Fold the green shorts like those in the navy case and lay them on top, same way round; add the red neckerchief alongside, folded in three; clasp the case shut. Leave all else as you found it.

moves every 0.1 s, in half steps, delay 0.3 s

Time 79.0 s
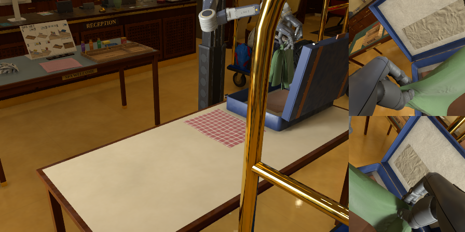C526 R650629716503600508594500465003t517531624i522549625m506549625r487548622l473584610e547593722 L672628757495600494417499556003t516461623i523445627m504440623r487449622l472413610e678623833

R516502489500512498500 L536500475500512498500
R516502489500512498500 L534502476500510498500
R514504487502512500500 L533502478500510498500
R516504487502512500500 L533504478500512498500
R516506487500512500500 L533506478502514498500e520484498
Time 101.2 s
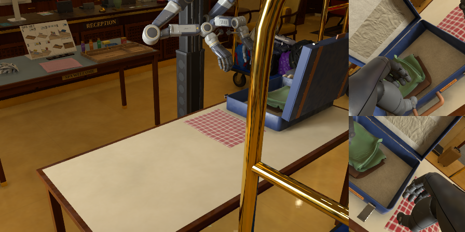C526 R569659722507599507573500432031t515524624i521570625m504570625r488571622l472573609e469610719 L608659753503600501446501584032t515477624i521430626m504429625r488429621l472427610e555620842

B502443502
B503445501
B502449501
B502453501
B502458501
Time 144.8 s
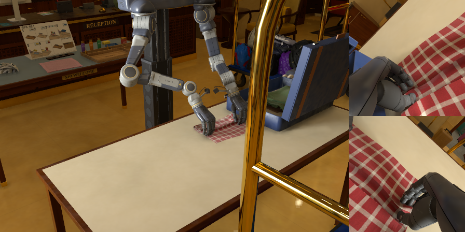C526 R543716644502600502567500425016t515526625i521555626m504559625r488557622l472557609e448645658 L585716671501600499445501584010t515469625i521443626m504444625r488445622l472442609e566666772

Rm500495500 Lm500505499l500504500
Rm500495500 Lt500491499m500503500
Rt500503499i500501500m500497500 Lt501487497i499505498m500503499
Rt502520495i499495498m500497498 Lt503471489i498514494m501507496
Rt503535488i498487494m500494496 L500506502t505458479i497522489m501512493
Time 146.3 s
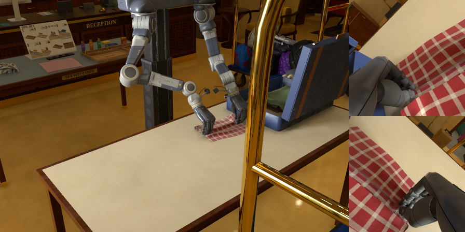C526 R543716644503600502567499426000t515536623i521548625m504547625r488547622l473549609e448645658 L585716671501600499445501584000t515463625i522451625m504452626r487453622l472451609e566666772

hold
hold
R498504500
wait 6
R498498500 L501500504
R496488501 L501492504
R498474500 L500478502t506455475
R498462500 L500464502
R498458500 L501458504t507458476m502513492
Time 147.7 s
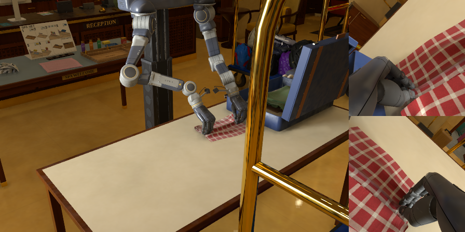C526 R543716644502600502567500425000t515537623i521548625m505548625r488547622l473549609e448645658 L585716671501600500445501584000t515464626i522450626m504451626r487453622l472451609e566666772

R498458500 L503458504
R496460499 L503460504
R496462499e499482484 L502460502
R498460498e501482484 L502460502
R498460498e501484486 L505460503
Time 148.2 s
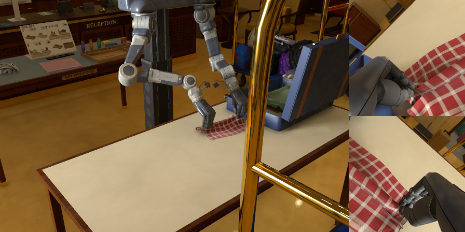C526 R543707644503600502567500425000t515538623i521549625m505548626r488547622l473549609e446643656 L585707671501600500445500584000t513460625i522450625m502451626r487453622l472451609e567666772

R496460499e500484488 L505460503
R498458498498502500500e500484490 L503460504
R498460498e502484489 L503460504502500500500
R496462499 L503460504
R496468501 L505468503
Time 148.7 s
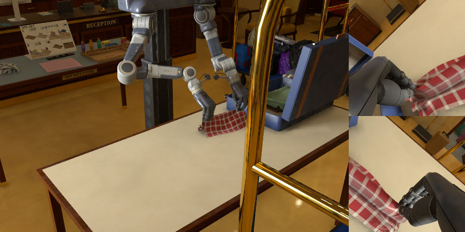C526 R543696644503600502567500425000t515538623i521549625m505548626r488547622l473549609e445638653 L584697671500600500445500584000t513460624i523451625m502451626r487453622l472451609e570665770

R498476498 L505476503
R498488498 L503486504
hold
hold
hold
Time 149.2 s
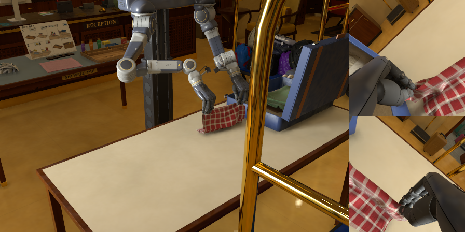C526 R543687644503600501566499425000t516538623i521549625m505548626r488547622l473549609e446635651 L585688671500600500445500584000t513460624i523451625m502451626r487453622l472451609e574663767

hold
hold
hold
R498488500 L503488504
R498474500 L503474504
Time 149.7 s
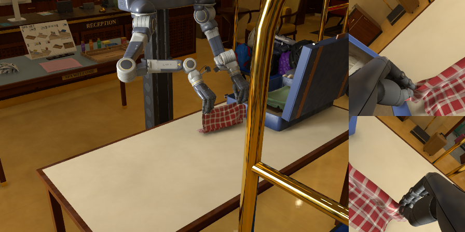C526 R543687644503600501566499425000t516538623i521549625m505548626r488547622l473549609e446635651 L584687671500600501445500584000t513460624i523451625m502451626r487453622l472451609e574663767

R498458500 L503458504
R498448500e505474483 L503448504e529484481
R498444500e507470481 L503442504e533482478
R498444500 L503442504e528482477
R498444500 L500442502e526480475
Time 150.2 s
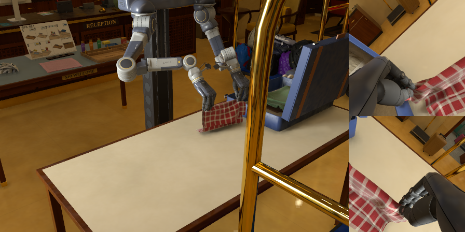C526 R543682644503600501566499425000t515538623i521549625m505548626r488547622l473549609e446634649 L584682671500600501445500584000t513460624i523451625m502451626r487453622l472451609e576662765

R498444500 L500442502e528478473
R498442500 L501442504500500498500e528478473
R500442500 L501442504
R500442502 L501442504
R498444502 L500442502500500500500
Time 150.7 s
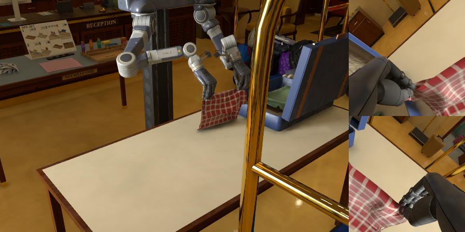C526 R543667644503600501566499425000t515538623i521549625m505548626r488547622l473549609e448626645 L584667671501600500445500584000t513460624i522451625m502451626r487453622l472451609e583657758

R498444502e512468486 L500440502
R500444502e514466485 L499444504
R500454502e512474490 L501454504
R498468502 L500466502
R498484502 L500482502
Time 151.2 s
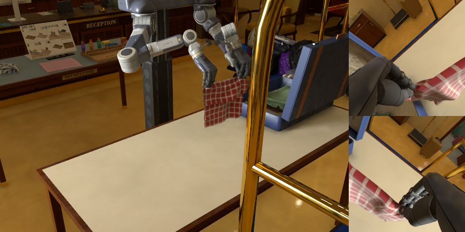C526 R544651644503600501566499425000t515538623i521549625m505548626r488547622l473549609e451619641 L584652671501600500445501584000t513459624i522451625m502451626r487453622l472451609e589650750

hold
R498498502
hold
hold
hold
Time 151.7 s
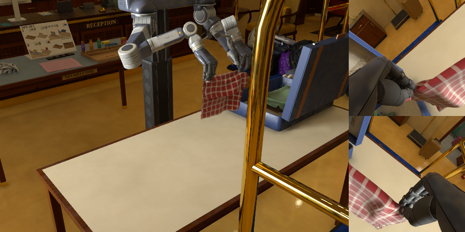C526 R544644644503600501566499425000t515538623i521549625m505548626r488547622l473549609e453615640 L584644671501600500445500584000t513459624i522451625m502451626r487453622l472451609e591646746

hold
R498498502 L499498504
R498488502e500488500 L499488504e502488502
R498472502e500472500 L500472502e502472502
R498458502e502460500 L500458502e502460500
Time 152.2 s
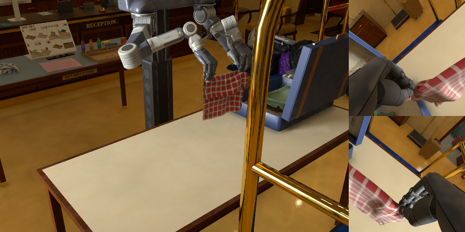C526 R544644644503600501566499425000t515538623i521549625m505548626r488547622l473549609e453615639 L584644671501600500445500584000t513459624i522451625m502451626r487453622l472451609e591646746

R498454502e502458500 L499454504e502456498
R498456502e502460500 L499456504e502458500
R500466502e500464502 L500466502e499464504
R500484502 L500482502e499480504
R498496502
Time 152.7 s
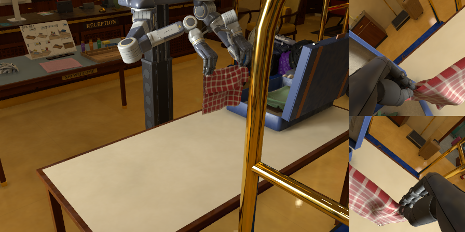C526 R544636644503600501566499425000t515538623i521549625m505548626r488547622l473549609e453607639 L584636671501600500445500584000t513459624i522451625m502451626r487453622l472451609e592638746

hold
L500498502
hold
R498498502
hold
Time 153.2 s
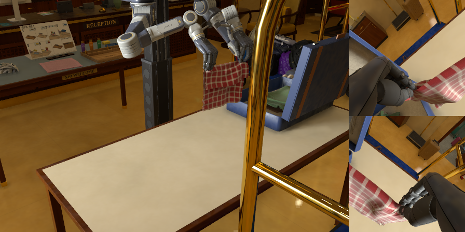C526 R544632644503600501566499425000t515538623i521549625m505548626r488547622l473549609e453603639 L584632671501600500445500584000t513459624i522451625m502451626r487453622l472451609e592633746

hold
hold
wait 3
B501499503
B502498512
B504498523
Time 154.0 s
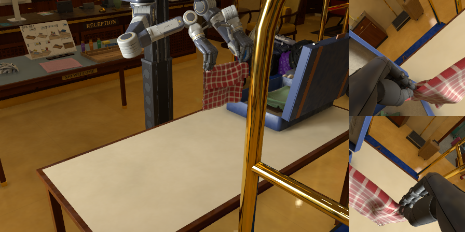C526 R544632644503600501566499425000t515538623i521549625m505548626r488547622l473549609e453603639 L584632671501600500445500584000t513459624i522451625m502451626r487453622l472451609e592633746

B506497534
B509496545
B510496554
B511495561
B513495567
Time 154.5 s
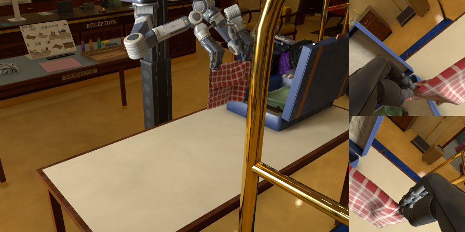C526 R553632647503600502572499431000t515538623i521549625m505548626r488547622l473549609e461603635 L591632676501600500439501579000t513459624i522451625m502451626r487453622l472451609e593633751

B514494573
B514494576
B514494577
B514494576
B514494573
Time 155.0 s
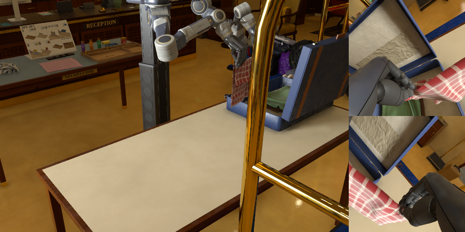C526 R582632659502600502587499451000t515538623i521549625m505548626r488547622l473549609e494603625 L612632697501600501421500561000t513459624i523451625m502451626r487453622l472451609e594633768

B513495569
B512495564
B510496557
B509496548
B507497538
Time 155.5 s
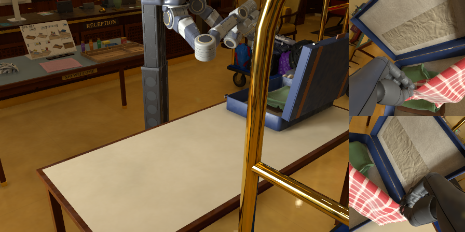C526 R610632680501600503597499477000t515538623i521549625m505548626r488547622l473549609e535603623 L627632725501600501407500536000t513459624i523450625m502452626r487453622l472451609e590633789

B505497527
B503499516
hold
hold
B500500500
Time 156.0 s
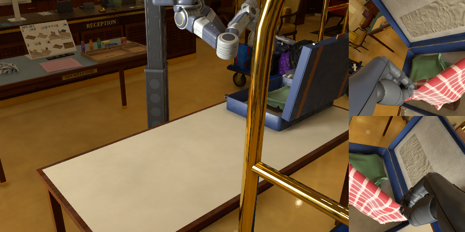C526 R622632695501600503600499492000t515538623i521549625m505548626r488547622l473549609e559603627 L632632742501600501402500522000t513459624i523450626m502452626r487453622l472451609e585633800

hold
hold
R504500497500496500500 L496500499500496500500
R507498495500490500500 L491498497500490500500
R510498490500484500500 L487498494500484500500
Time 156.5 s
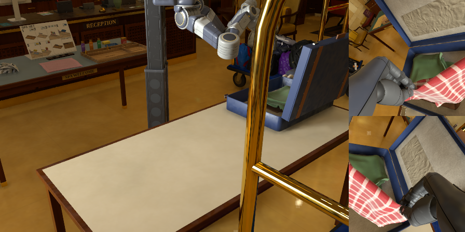C526 R622632695501600503600499493000t515538623i521549625m505548626r488547622l473549609e561603628 L632632743501600501402501521000t513459624i523450626m502452626r487453622l472451609e585633801

R514500487500480500500 L482498491500482500500
R518500485500478500500 L482500489500480498500
R518500485500478500500 L482500489500478498500
R516500487502478500500 L482500489500478500500e511490484
R516500489502478498500 L483500487498480500500e533458514
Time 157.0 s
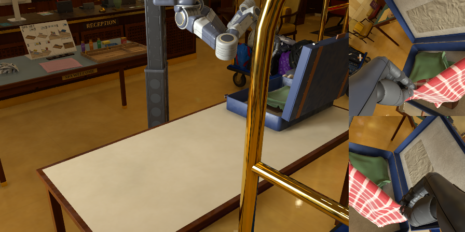C526 R625632693500600503600500506000t515538623i521549625m505548626r488547622l473549609e558603626 L629632741501600501400500509000t514459624i523450626m502452626r487453622l472451609e585633798

R518500489500478498500 L481500487498480500500t507460477e554424541
R519500493500478500500 L482502491500478502500e558406538
R519502493500478500500 L482504491500478502500e549410522
R517502493500478500500 L481504487500478500500e540416505
R515502491500480500500 L481504485500478500500e533422492
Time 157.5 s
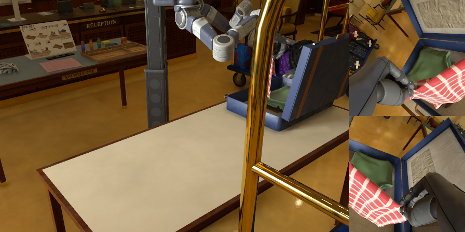C526 R631632689500600503596499526000t515538623i521549625m505548626r488547622l473549609e555604624 L625632737501600500401501489000t514459624i523450626m502452626r487453622l472451609e592624799

R517502491500480498500 L481502483500478502500e527428483
R517504493500478498500 L483502483498480502500e520436474
R515504495500478500500 L483504483498480500500e515444471
R516504497500478500500 L483504485500478500500e510454468
R516504497500478500500 L483504483500478500500e508458464
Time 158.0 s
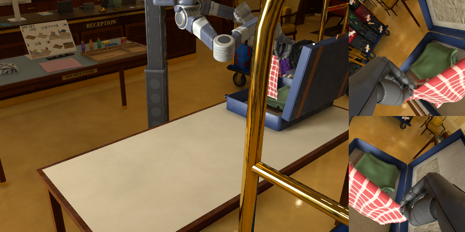C526 R636633687499600503589500545000t514538623i521549625m505548626r488547622l473549609e555604625 L621633732501600501405501468000t514458624i523450626m502452626r487453622l472451609e603602799

R516504497500480500500 L482506481500478500500e505462462
R514506498500480500500 L482506481500480500500e503468461
R514506498500478498500 L484504480500480500500e501470461
R514506500500478498500 L486506480500480500500e499474462
R512504500500484500500t506535481 L487504484498482500500e499478470
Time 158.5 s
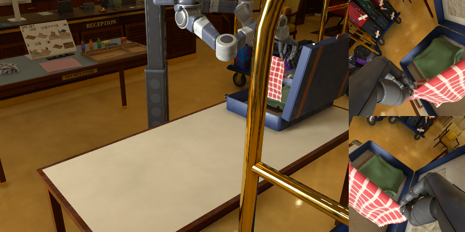C526 R641635685498600503578500563000t514539623i521549625m505548626r488547622l473549609e558604627 L617635727501600501414501449000t514458624i523450626m502452626r487453622l472451609e606589790

R506502501500488500500 L490504490498488500500e498486478
L493500497500494500500i495525487
R498498502
L496500503
hold
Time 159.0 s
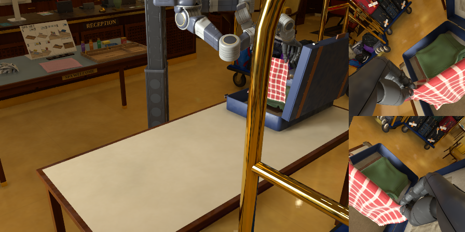C526 R644637685498600503567499574000t514539623i521549625m505548626r488547622l473549609e562605629 L614637722501600501423501437000t514458624i523450626m502452626r487453622l472451609e605582781

hold
hold
R498498502
hold
hold
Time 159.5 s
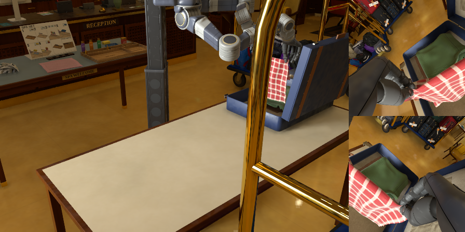C526 R644637685498600503567499574000t514539623i521549625m505548626r488547622l473549609e562605630 L614637722501600501423501437000t514458624i522449626m502452626r487453622l472451609e605582780

hold
hold
hold
hold
hold
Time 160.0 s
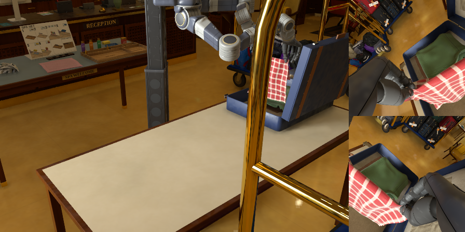C526 R644637685498600503567499574000t514539623i521549625m505548626r488547622l473549609e562605630 L614637722501600501423501437000t514458624i522449626m502452626r487453622l472451609e605582780

hold
R503502506 L501502506
R508506509 L506506509e501490508
R510512512 L511512514e500476512
R513516516e517502513 L513516518e500472514
R515516516 L513518518500500502500e500476512
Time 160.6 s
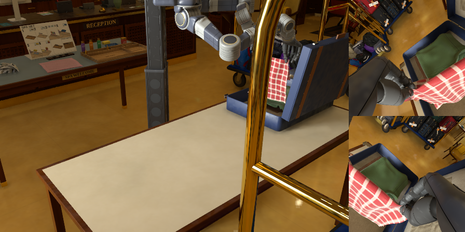C526 R645637685498600503567499574000t514539623i521549625m505548626r488547622l473549609e562605630 L614637722501600501423501437000t514458624i522449626m502452626r487453622l472451609e605582780

R515516516 L513516516e499474508
R511524514 L511522514e499480506
R510522510 L510522512e499490508
R510522510 L508524511
R508524509 L508526509
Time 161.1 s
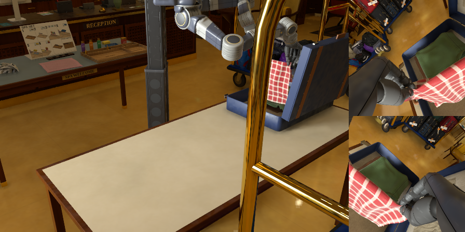C526 R649642689498600503567499574000t514539623i521549625m505548626r488547622l473549609e566605633 L619642726500600501423500437000t514458624i522449626m502452626r487453622l472451609e605576783

R503524508 L505526507
R501526506 L501528508
R498526502 L499528504
R496528499 L496526501
R493526497 L491526497
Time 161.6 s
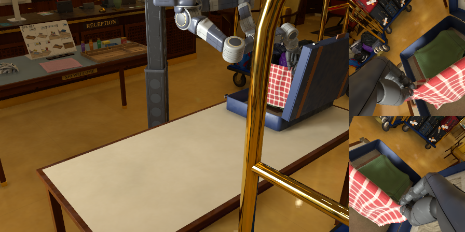C526 R652649691498600503567499574000t514539623i521549625m505548626r488547622l473549609e567609636 L621649727500600501423500437000t514458624i522449626m502452626r487453622l472451609e606577784

R491524496 L489526496e500514490
R489524494 L489526494e500508486
R486524492 L486524492e498512488
R486522492 L484524493e498520490
R486520490 L484522491e498518488
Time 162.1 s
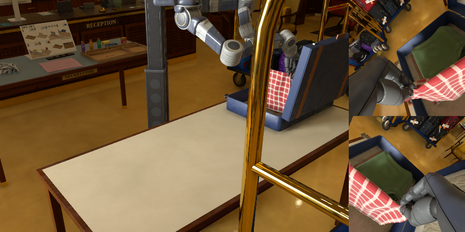C526 R651657690498600503567499574000t514539623i521549625m505548626r488547622l473549609e565613637 L620657727500600501423500437000t514458624i522449626m502452626r487453622l472451609e606582782

R484520489 L484522491e498516486
R484518489 L482520491e497512484
R481518487 L482518489
R481518487 L480518489
R481516487 L480516489
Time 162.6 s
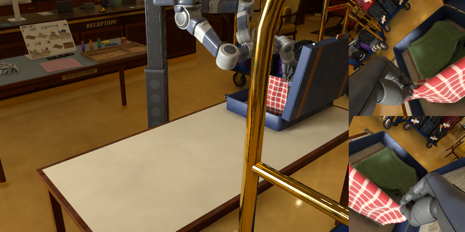C526 R647663687498600503567499574000t514539623i521549625m505548626r488547622l473549609e561617635 L616664724500600501423500437000t514458624i522449626m502452626r487453622l472451609e605586778

R482516489 L479516487
R481516487 L482518489
R481516487e487504494 L480518489
R482518489 L480518489
R482518489 L482518489
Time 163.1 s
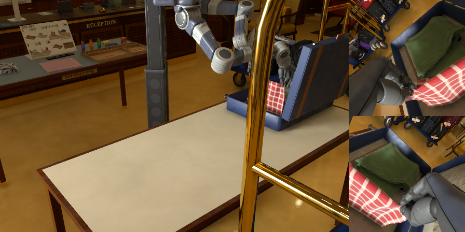C526 R642669683498600503567499574000t514539623i521549625m505548626r488547622l473549609e556620634 L612669720500600501423501437000t514458624i522449626m502452626r487453622l472451609e604589773

R481518487 L482518489
R484518489 L482518489
R484518489 L482520489
R484518489 L482520489
R484518489 L482520489
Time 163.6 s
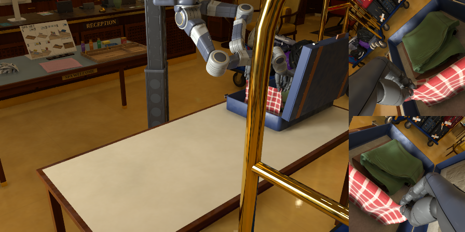C526 R638674679498600503567499574000t514539623i522549625m505548626r488547622l473549609e550623632 L607674716500600501423501437000t514458624i522449626m502452626r487453622l472451609e602594768

R482520489 L482520491e491510481
R482520489 L482518491e491508481
R484518489 L482518489e491510485
R484518489 L482520489
R484518489 L482520489
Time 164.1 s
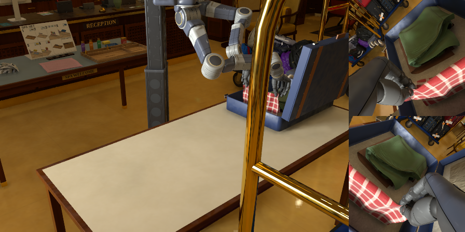C526 R633680675498600503567499574000t514539623i522549625m505548626r488547622l473549609e545627632 L603680712500600501423501437000t514458624i522449626m502452626r487453622l472451609e599598763

R484518489 L482518489
R484518489 L482518491e488524492
R486514490 L484516493e491518496
R489510494 L489510496e493510493
L494504499
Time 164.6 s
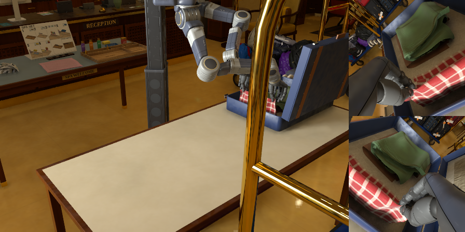C526 R629686672498600503567499574000t514539623i521549625m505548626r488547622l473549609e540630633 L598686709500600501423501437000t514458624i522449626m502452626r487453622l472451609e596601758

hold
hold
hold
hold
hold
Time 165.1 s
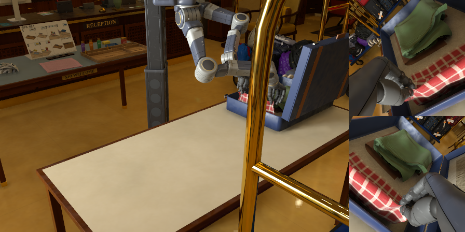C526 R627688671498600503567499574000t514539623i522549625m505548626r488547622l473549609e537631633 L597688708500600501423501437000t514458624i522449626m502452626r487453622l472451609e594604757

hold
R503502504 L501502506
R505506507 L505506507
R510512510 L508512511
R512516512 L511516514
R513518514 L513518516
R513516514e521496506 L513518516
R513516514 L513518516
